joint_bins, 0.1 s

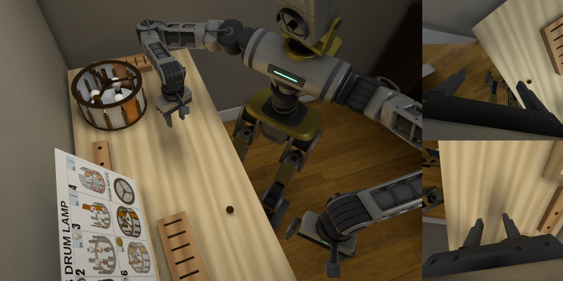R joints 54 72 -49 135 -93 102 163, 307 -269 190, 0 0 -100, 97 -25 0, 42. L joints 123 51 -124 97 -71 81 -134, 460 280 242, 0 0 -100, 13 -99 0, 110. Torso joints 457. Base. Camera 785 169 969, -50 -30 -81, -56 83 4

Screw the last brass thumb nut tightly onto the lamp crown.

139 108 111 122 121 129 130 98 128 128 128 128 128 128 128 255 128 128 128 128
